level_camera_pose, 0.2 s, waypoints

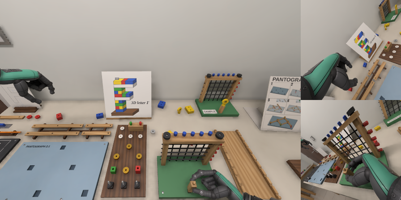R 156 510 148, -97 26 -2, -1 4 100, 13, tips 16 32 124, 24 59 125, 7 60 125, -10 43 56, -22 42 51. L -398 293 376, 6 99 13, -43 14 -89, 23, tips 16 -20 124, 15 -73 126, 6 -43 74, -10 -40 66, -21 -39 60. Base. Head 0 35. Camera 1354, 0 64 77, 100 0 0
R539628287403526498499504600013t500500500i500500500m500500500r500500500l500500500 L401573344506599513457514411023t500500500i500500500m500500500r500500500l500500500 B500500500 E500500

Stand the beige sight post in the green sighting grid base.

R539628287403526498499504600001t501515495i498493497m500493497r500500499l501500500 L401573344506599513457515411024t500501499 B500499500 E504501
